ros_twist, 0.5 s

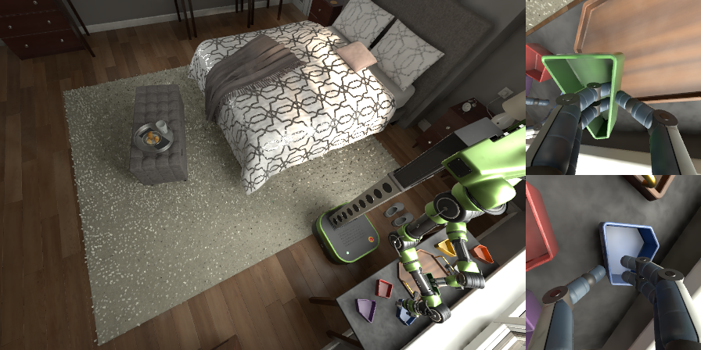R 516 -290 794, 24 17 -96, 78 56 29, 20, tips 0 -20 145, 12 18 146, -12 18 146. L 479 -60 842, -11 -29 -95, 35 89 -31, 0, tips 0 10 143, 12 -6 146, -12 -6 146. Base. Camera 40 -1087 2152, -40 28 -87, 44 89 9

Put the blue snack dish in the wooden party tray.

right_twist: {linear: {x: 0.000, y: 0.000, z: -0.001}, angular: {x: 0.00, y: 0.00, z: 0.00}}
right_gripper: {position: 0.021}
right_thumb: {thumb_x: 0.000, thumb_y: 0.000, thumb_z: 0.000}
right_index: {index_x: 0.000, index_y: 0.000, index_z: 0.000}
right_middle: {middle_x: 0.000, middle_y: 0.000, middle_z: 0.000}
left_twist: {linear: {x: 0.011, y: -0.052, z: -0.049}, angular: {x: 0.00, y: 0.01, z: -0.33}}
left_gripper: {position: 0.000}
left_thumb: {thumb_x: 0.000, thumb_y: 0.000, thumb_z: 0.000}
left_index: {index_x: 0.000, index_y: 0.000, index_z: 0.000}
left_middle: {middle_x: 0.000, middle_y: 0.000, middle_z: 0.000}
cmd_vel: {linear: {x: 0.000, y: 0.000}, angular: {z: 0.000}}
